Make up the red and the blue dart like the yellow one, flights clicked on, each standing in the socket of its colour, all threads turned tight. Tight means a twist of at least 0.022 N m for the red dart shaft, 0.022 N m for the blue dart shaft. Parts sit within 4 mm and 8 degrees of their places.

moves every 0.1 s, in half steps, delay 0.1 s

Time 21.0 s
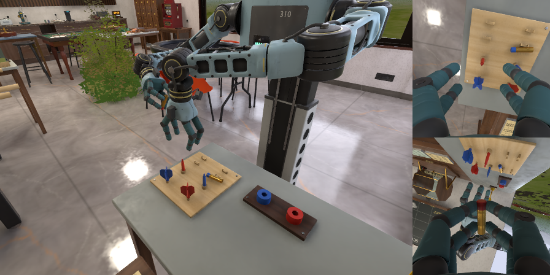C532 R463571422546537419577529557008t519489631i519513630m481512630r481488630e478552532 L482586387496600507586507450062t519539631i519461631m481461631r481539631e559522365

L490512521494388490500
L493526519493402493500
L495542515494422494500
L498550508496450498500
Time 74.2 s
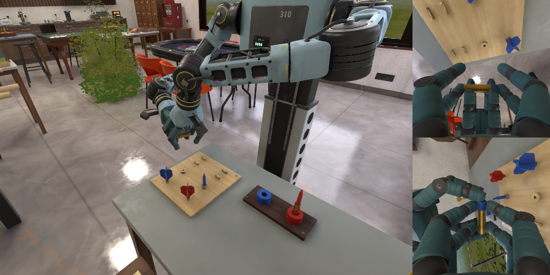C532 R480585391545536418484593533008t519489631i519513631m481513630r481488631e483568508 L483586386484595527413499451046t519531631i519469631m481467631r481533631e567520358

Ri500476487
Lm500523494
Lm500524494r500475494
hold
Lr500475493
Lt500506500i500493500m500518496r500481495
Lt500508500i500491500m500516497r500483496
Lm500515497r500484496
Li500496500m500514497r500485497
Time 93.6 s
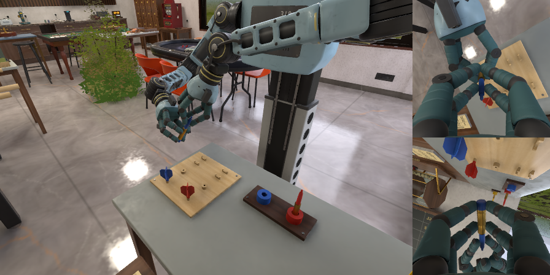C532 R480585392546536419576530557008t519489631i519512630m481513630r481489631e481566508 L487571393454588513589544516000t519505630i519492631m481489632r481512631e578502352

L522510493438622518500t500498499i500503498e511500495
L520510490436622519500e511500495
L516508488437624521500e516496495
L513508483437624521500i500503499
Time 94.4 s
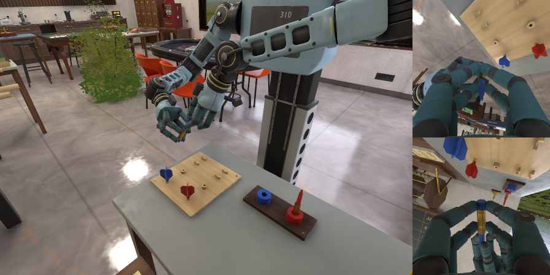C532 R480585391546536419576530557008t519489631i519512630m481513630r481489631e481567508 L491574390454588516510523403000t519505630i519492630m481490632r481512631e583502350

L493498481437624521500e494502502
L489496483437624521500e494504502
L487494487437624521500e492502503
L485492488437622521500
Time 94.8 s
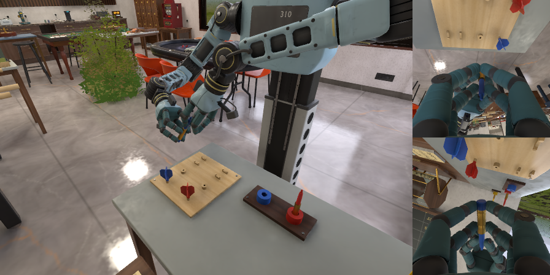C532 R480585391546536419577530557008t519489631i519512630m481513630r481489631e481566508 L490575386456588516436482426000t519505630i519492630m481490632r481512631e582502350

L486490492442612517500
L486490497451594517500
L492494498467562511500i500504499
hold
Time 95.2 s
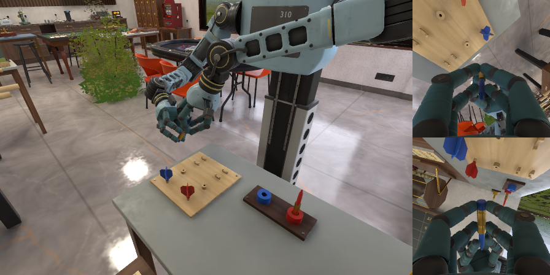C532 R480585391546536419577530557008t519489631i519512630m481512630r481489631e481566508 L487573384457589516410458490000t519505630i519492630m481490632r481512631e581503350

hold
hold
L503498501500500500500
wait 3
Lt500499500i500502499m500505498r500496499
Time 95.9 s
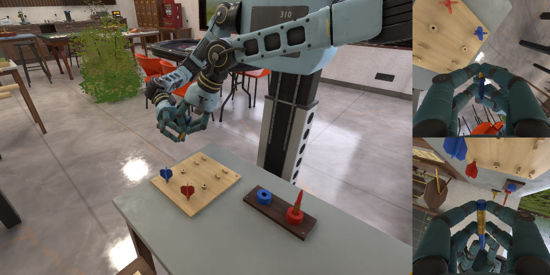C532 R480585391546536419577530557008t519489631i519512630m481512630r481489631e481566508 L487573384457589515411456506000t519505630i519492631m481490632r481512631e580503351

L503500501503496501500t500504500i500498499m500501498r500499499
L507502503514472496500t500509501i500493500m500497499r500502500e498496501
L511504502530444491500t500509501i500493501m500495500r500503500
L518504505545412486500i500494501r500503500
L520506509555394482500t500503500m500497500e510498496
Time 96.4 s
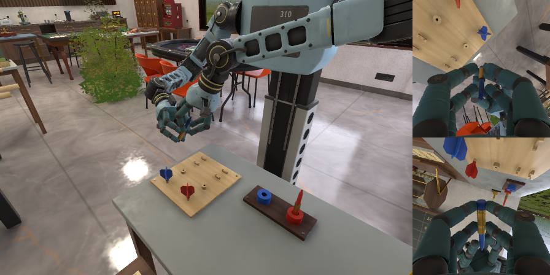C532 R480585391546536419576530557008t519489631i519512630m481512630r481489631e481566508 L488574384457589516410459484011t519514631i519487631m481486631r481514631e580503351

L520506513561382480500m500499500r500501500e508496497
L518504517563378479500e506494498
L515502519563378479500e506494498
L511500521563378479500e498498501
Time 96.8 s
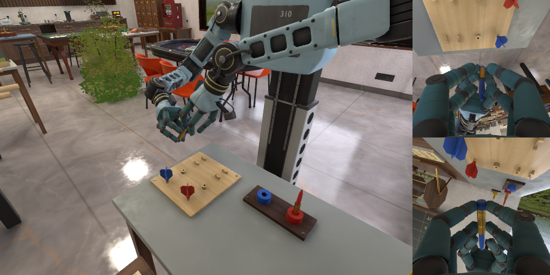C532 R480585391546536419576530557008t519489631i519512630m481512630r481489631e481566508 L491575386456588516441485421015t519516631i519484631m481484631r481516631e582502350

L507498522563378479500e498498501
L505496523563376479500e497496502
L501494523563376479500e492502503
L498492523564378481500e489500505
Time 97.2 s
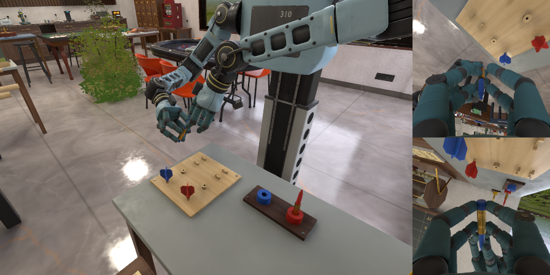C532 R480585391546536419576530557008t519489631i519512630m481512630r481489631e481566508 L491574390455588516509522403015t519516631i519484631m481484631r481516631e582501350

L493492519564378481500e484504505
L489490516564378481500e483504506
L486488511564376481500e481506507
L485488510564376481500e481506507
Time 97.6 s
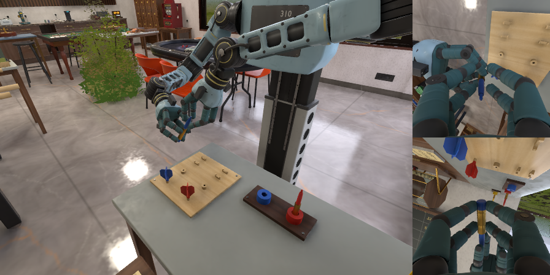C532 R480585391546536419576530557008t519489631i519512630m481512630r481489631e481566508 L490573393454587515570547446015t519516631i519484631m481484631r481516631e580501351

L484488505564376481500e487502506
L484488501564378481500e487502506
L482490495564378481500e489504505
L483490492563378479500e490506504
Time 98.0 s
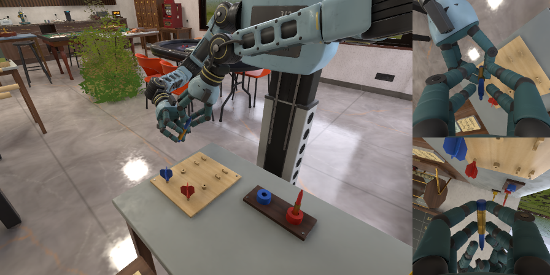C532 R480585391546536419576530557008t519489631i519512630m481512630r481489631e481566508 L487571393454588514587542524015t519516631i519484631m481484631r481516631e578502352

L485494488563378479500e492506503
L489494486563376479500
L493496481564376481500
L496498479564376481500
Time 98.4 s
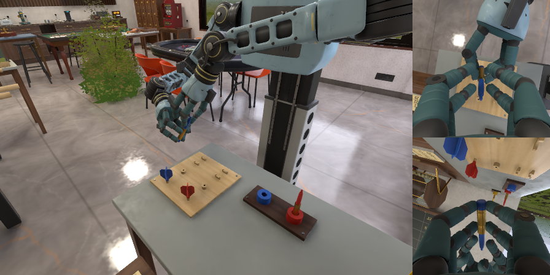C532 R480585391546536419576530557008t519489631i519512630m481512630r481489631e481566508 L484570391455588513556517581015t519516631i519484631m481484631r481516631e576503353

L501502478562378482500e505504497
L503504479561380480500
L505504482555390482500
L508502486549406483500
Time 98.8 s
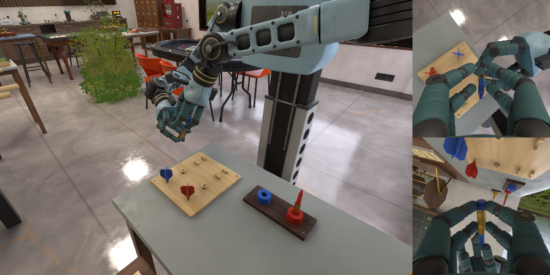C532 R480585391546536419576530557008t519489631i519512630m481512630r481489631e481566508 L483571387456589514480475595015t519516631i519484631m481484631r481516631e577504352

L506502491531438490500
L505502497516468495500
hold
hold
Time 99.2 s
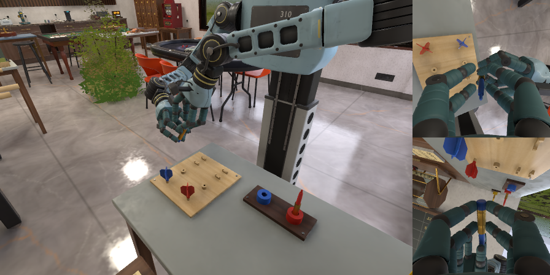C532 R480585391546536419576530557008t519489631i519512630m481512630r481489631e481566508 L484571386456589514447462576015t519516631i519484631m481484631r481516631e578505351

L503498501500500500500
L503498501
Lt500495500i500505500m500505500r500495500
hold
Lt500495500i500505500m500505500
Lt500495500i500505500m500505500r500495500
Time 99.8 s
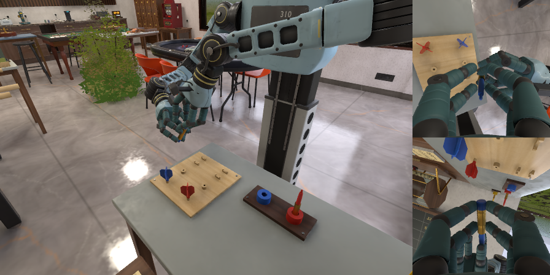C532 R480585391546536419576530557008t519489631i519512630m481512630r481489631e481566508 L484571386456589514447462576009t519512631i519487631m481487631r481513631e578505351

Lt500495500i500505500m500500499r500501500
Lt500495500i500505500r500501500
Lt500499499i500502499m500505498r500496498
Lt500497498i500506497m500510497r500490497
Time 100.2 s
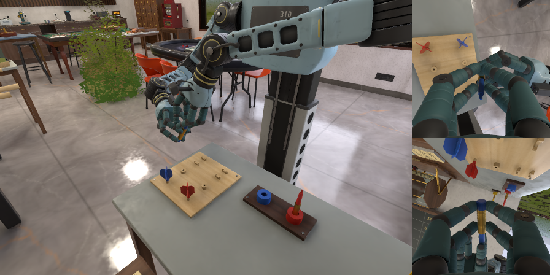C532 R480585391546536419576530557008t519489631i519512630m481512630r481489631e481566508 L484571386456589514447462576000t519506631i519492632m481488631r481513631e578505351

L500498504492516503500t500494496i500511494m500515494r500486494
L498496508478542507500t500493496i500511494m500515494r500485494e495494503
L497494514463572512500t500499500i500503499m500506498r500494498
L497494518450598518500t500499500i500502499m500506498
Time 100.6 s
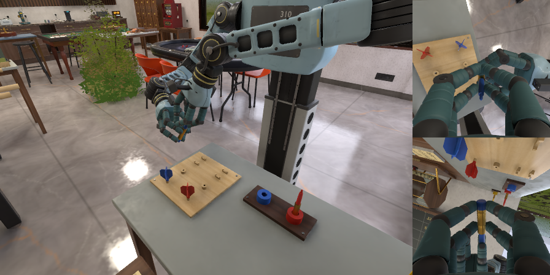C532 R480585391546536419576530557008t519489631i519512630m481512630r481489631e481566508 L484571386456589514458467585000t519506630i519494630m481489631r481511631e577505352

L501496521444612519500t500499500e493494504
L505498523439620520500t500499499e495494503
L508498521437622521500t500498499e495494503
L511500521437624521500e498498501
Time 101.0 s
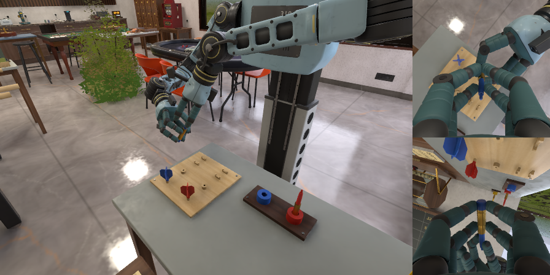C532 R480585392546536419576530557008t519489631i519512630m481513630r481489631e481566508 L483570390455589513522497597000t519507630i519493630m481489631r481511631e576503352

L515502519437624521500e500498500
L517504515437622521500e508494497
L520506513437622521500e508496497
L521508508437622521500e511498495
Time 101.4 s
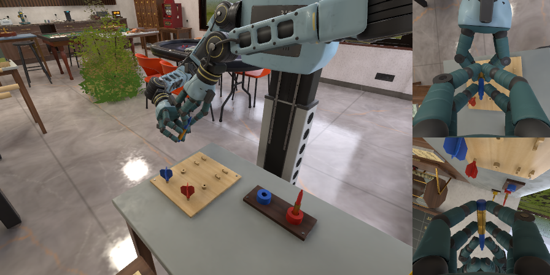C532 R480585392546536419576530557008t519489631i519512630m481513630r481489631e481566508 L485571392454588513573529561000t519507630i519493630m481489631r481511631e577502352

L522508505437622521500e511498495
L522510501436622519500e513498494
L521510496436624519500e511502495
L518510491436624519500e511502495
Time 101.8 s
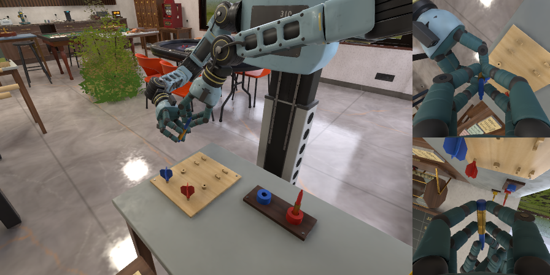C532 R480585391546536419576530557008t519489631i519512630m481513630r481489631e481566508 L489573393453587514584549476000t519507630i519493630m481489631r481511631e579502351

L516510488437624521500e511502495
L514508484437622521500e510500496
L510506482437622521500e510500496
L507506481436622519500e508500497
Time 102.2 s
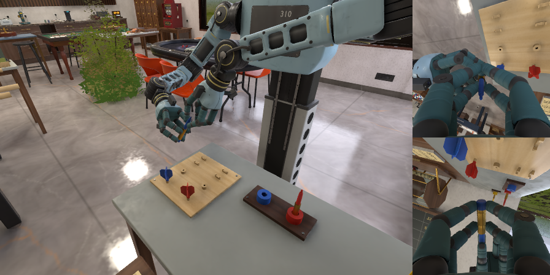C532 R480585391546536419576530557008t519489631i519512630m481513630r481489631e481566508 L491574391454587516544538419000t519507630i519493630m481489631r481511631e581502350

L503504479436622519500e503506498
L499502479436622519500e502502499
L494500480437622521500e496506500
L491498482437624521500e494504502
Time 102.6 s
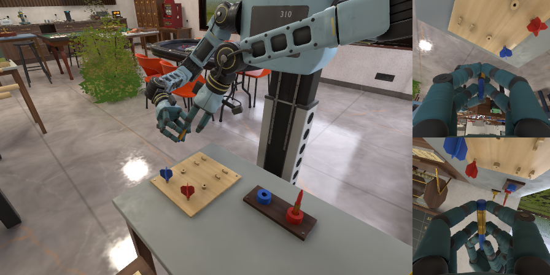C532 R480585391546536419576530557008t519489631i519512630m481513630r481489631e481566508 L491575387455588517466500406000t519507630i519493630m481489631r481511631e583502350

L489496486437624521500e492504503
L485492488436624522500
L484492494439616520500
L485492495445604518500
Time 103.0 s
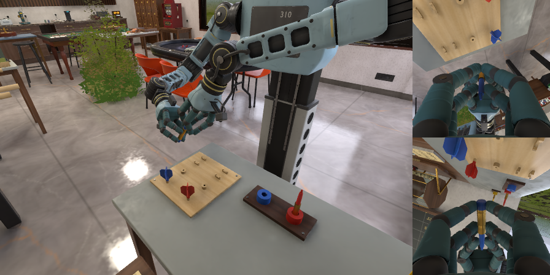C532 R480585391546536419576530557008t519489631i519512630m481513630r481489631e481566508 L489574385456588517419470449000t519507630i519493630m481489631r481512631e582502350

L489494498459578514500
L494496499475546509500
L498498501489520505500
hold
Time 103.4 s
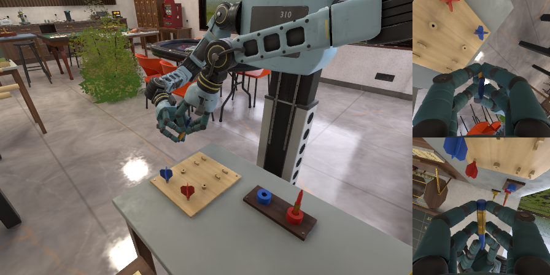C532 R480585391546536419577530557008t519489631i519512630m481512630r481489631e481567508 L487573384457589515410456505000t519507630i519493630m481489631r481511631e580504351

hold
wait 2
L503500501502496499500t500501500i500500499m500504498r500496498
L508502502514472496500t500506500i500495500m500499499r500501499e498494501
L513504501530440491500t500508501i500492501m500496500r500504500
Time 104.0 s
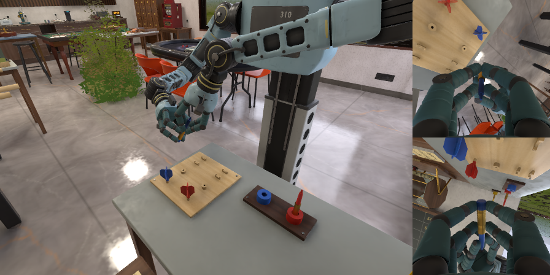C532 R480585391546536419577530557008t519489631i519512630m481512630r481489631e481567508 L486573384457589515411455506000t519507630i519493630m481489631r481512631e580504351

L518506505545408486500t500507501i500492501m500496500
L520506509558388483500r500503500e508498497
L519506512564378481500e508498497
L519504514565374480500i500499500e506496498
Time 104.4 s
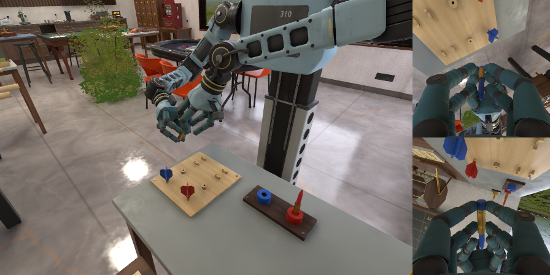C532 R480585391546536419576530557008t519489631i519512630m481512630r481489631e481566508 L489574385456588516420469449014t519515631i519485631m481485631r481515631e581503350

L515502519565374480500e506494498
L512500523565374480500
L508498523565372480500
L503496524565372480500
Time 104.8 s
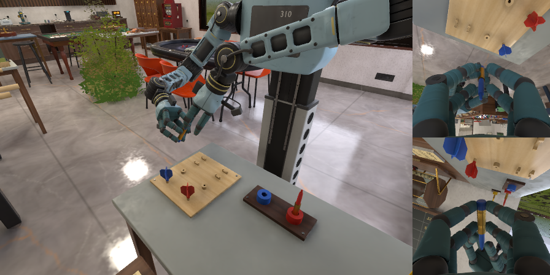C532 R480585391546536419576530557008t519489631i519512630m481512630r481489631e481566508 L491575387455588516468501405015t519515631i519484631m481484631r481516631e583502350

L501494523565372480500e489500505
L495492522565374480500e487496506
L491490520565374480500
L488490515565372480500
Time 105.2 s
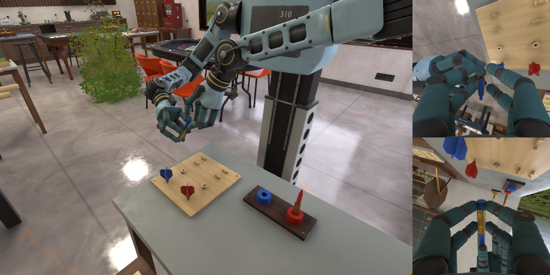C532 R480585391546536419576530557008t519489631i519512630m481512630r481489631e481566508 L491574392454587514549539422015t519515631i519484631m481484631r481516631e581501350

L486488511565372480500
L484488508565374480500e483506506
L483488503560386483500e483506506
L486492500550402485500e489500505
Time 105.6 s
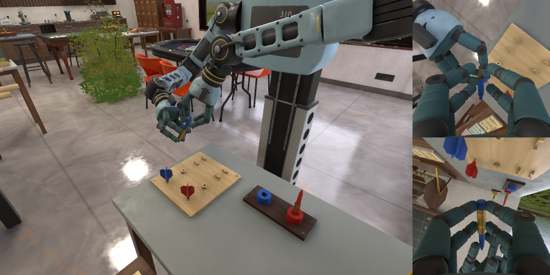C532 R480585391546536419576530557008t519489631i519512630m481512630r481489631e481566508 L488572393454588513586548484015t519515631i519484631m481484631r481516631e579503351

L493494500532434491500
hold
hold
L503498501502498499500
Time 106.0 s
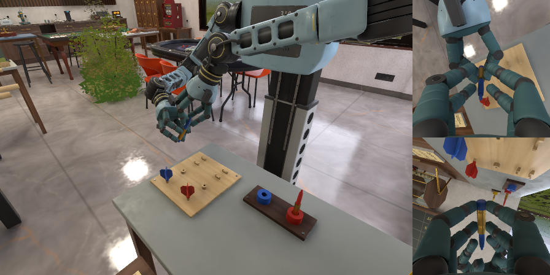C532 R480585391546536419576530557008t519489631i519512630m481512630r481489631e481566508 L486571393454588512585540534015t519515631i519484631m481484631r481516631e577503352

hold
hold
hold
L503500501t500495500i500505500m500505500r500495500
hold
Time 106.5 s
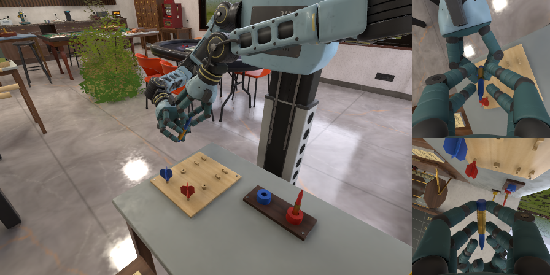C532 R480585391546536419576530557008t519489631i519512630m481512630r481489631e481566508 L486571393455588513585539535015t519515631i519484631m481484631r481516631e577503352

Lt500495500i500505500m500505500r500495500
Lt500499499i500502499m500502499r500498499
Lt500496498i500507497m500508497r500493497
L503500501497506502500t500499500i500501500m500503499r500497500
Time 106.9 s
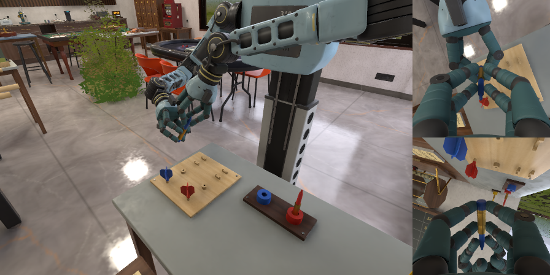C532 R480585391546536419576530557008t519489631i519512630m481513630r481489631e481566508 L486571393455588513585539534004t519510631i519490631m481488631r481512631e577503352

L507502503486528504500t500500501m500503500
L511504502473554510500m500503500
L517506501459584514500m500504500r500497500
L519508500447602517500m500505499r500496500e511498495
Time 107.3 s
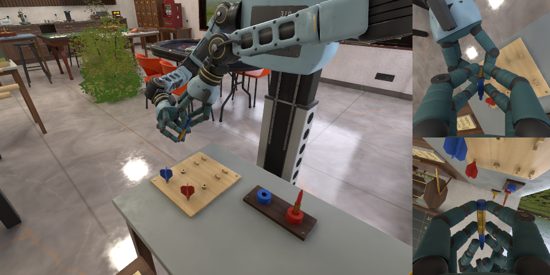C532 R480585392546536419576530557008t519489631i519512630m481513630r481489631e481566508 L487572393454588513588543520003t519509631i519491631m481488632r481512632e577503352

L519510497441614519500r500496499e510494496
L519510493439616520500m500506498r500496499e514490496
L517510489441618519500r500495498e516494495
L515508486440618517500m500506497e510500496
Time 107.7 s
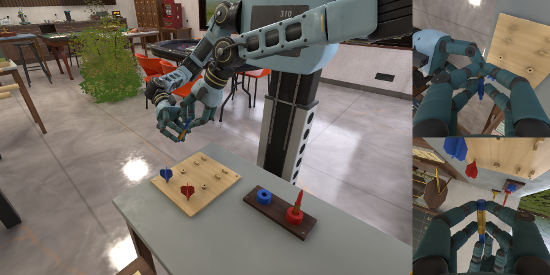C532 R480585391546536419576530557008t519489631i519512630m481513630r481489631e481566508 L489573393453587514574547452003t519510631i519491631m481488632r481511632e580502351

L511506484440618517500r500495498e510500496
L507506481438618518500m500507497e510500496
L504506481439618520500r500494497e508500497
L501502478439620520500e503504498
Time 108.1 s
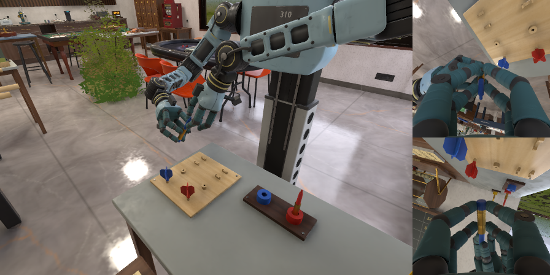C532 R480585391546536419576530557008t519489631i519512630m481512630r481489631e481566508 L491575390454587515518526405003t519510631i519491631m481489632r481511632e582501350

L497500481441620519500m500508497e497506499
L493498481438618518500r500493497e496506500
Rm500475485r500524487 L489496483439618520500e494504502
L487494487439616520500e492502503
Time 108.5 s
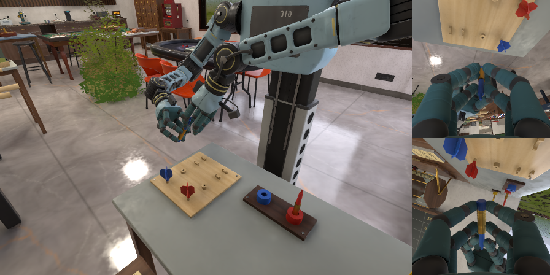C532 R480585391546536419576530557008t519489631i519512630m481513630r481489631e481566508 L490575386455588516443486419003t519510631i519491631m481489632r481511631e583502350

L487494491445608518500m500509496
L488494496453592516500r500492497
L493496497469560510500m500509496
hold
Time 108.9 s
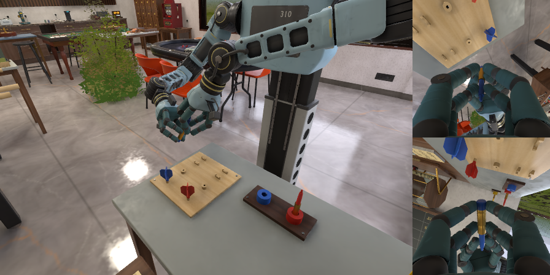C532 R480585392546536419576530557008t519489631i519512630m481513630r481489631e481566508 L488574384456589516412462472003t519510631i519491631m481489631r481511631e581503350

L500498500494510502500m500509497r500491497
Lm500509497
hold
Lr500491497
Lt500506500i500494500m500502497r500497497
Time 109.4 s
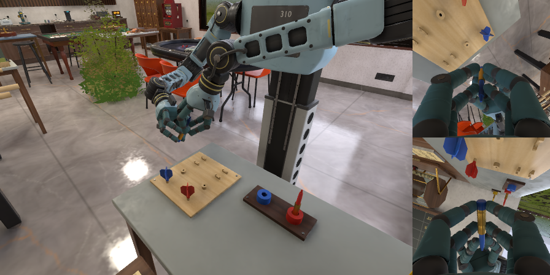C532 R480585392546536419576530557008t519489631i519512630m481513630r481489631e481566508 L488574384457589516410460481003t519510631i519491631m481490631r481511631e581503350

Lm500501497r500498497
Lm500501497r500499497
Lm500500498r500500498
L505500504506488498500m500500499r500500499
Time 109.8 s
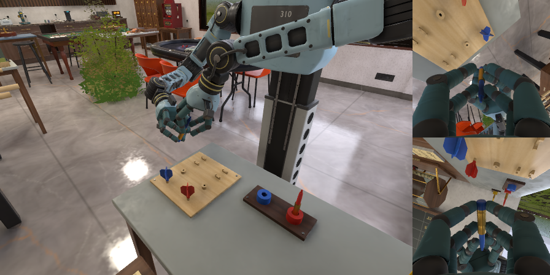C532 R480585392546536419576530557008t519488631i519512630m481513630r481489631e481566508 L487574384457589516410460481013t519515631i519486631m481489630r481511630e581503350

L509500504518464495500m500499500r500501500
L513502506532436491500e506496498
L517504508544414487500m500498501r500501501e506494498
L516504511550402485500m500498501r500502501e506494498
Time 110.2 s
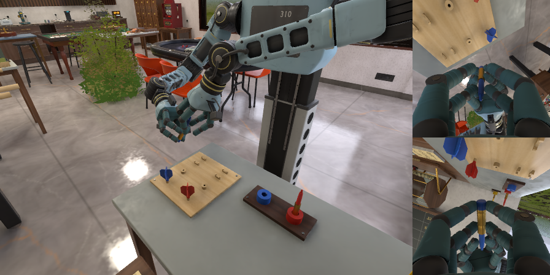C532 R480585391546536419576530557008t519489631i519512630m481513630r481489631e481566508 L489574385456588516417466457015t519515631i519485631m481487629r481513629e581503350

L516504514553396483500m500497501r500502501e506494498
L512502516551400484500m500498501r500502501
L510502515547410484500
L507500512536432489500
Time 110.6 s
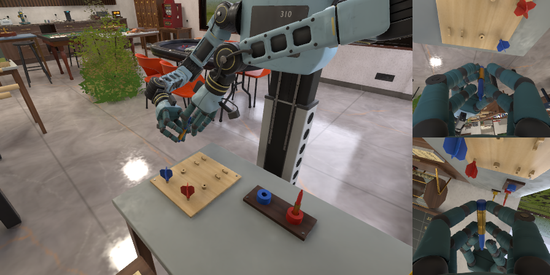C532 R480585391546536419576530557008t519489631i519512630m481513630r481489631e481566508 L491575387455588516455493411015t519515631i519485631m481485630r481515631e582502350

L505500508522460493500
hold
hold
hold
